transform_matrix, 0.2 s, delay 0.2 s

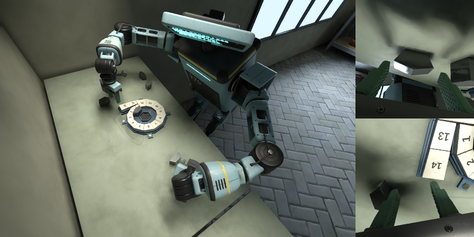R 535 -259 83, 1 0 -100, -23 97 0, 51. L 452 301 44, -64 -29 -71, 39 -92 2, 81. Base. Camera 746 449 768, -46 -43 -78, -75 65 8
right matrix: -0.974 -0.225 0.008 0.535 -0.225 0.974 -0.001 -0.259 -0.008 -0.003 -1.000 0.083; gripper: 0.051
left matrix: 0.657 0.391 -0.645 0.452 0.267 -0.920 -0.285 0.301 -0.705 0.015 -0.709 0.044; gripper: 0.081
base: 0.000 0.000 0.000

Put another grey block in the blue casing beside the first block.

left matrix: 0.656 0.394 -0.643 0.441 0.279 -0.919 -0.278 0.299 -0.701 0.003 -0.713 0.028
